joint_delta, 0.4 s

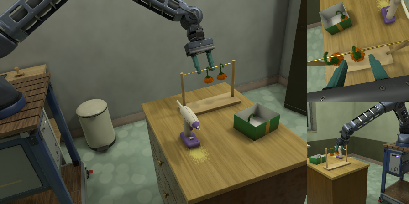R joints -16 57 -37 77 -3 49 87, 1009 -275 889, 0 -54 -84, -100 0 0, 49. Camera 598 -1128 1308, 17 85 -50, 95 -27 -13

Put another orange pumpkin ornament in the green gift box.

R519525506495505474497500
